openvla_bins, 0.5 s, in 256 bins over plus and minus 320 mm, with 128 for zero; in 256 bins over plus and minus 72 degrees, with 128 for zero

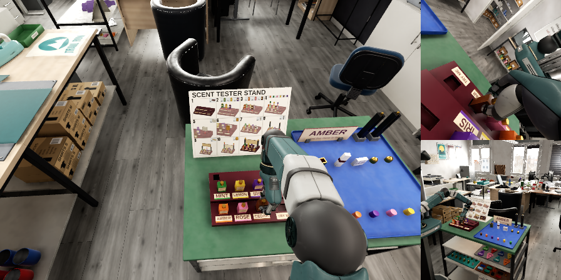R 190 223 701, -17 64 75, 10 77 -63, 17, tips 15 32 124, 20 64 125, 4 64 125. Base. Head 87 53. Camera 776, 0 -61 -80

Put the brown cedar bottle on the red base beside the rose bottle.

128 130 131 128 128 128 6 128 128 128 128 128 128 128 128 128 128 128 128 128 128
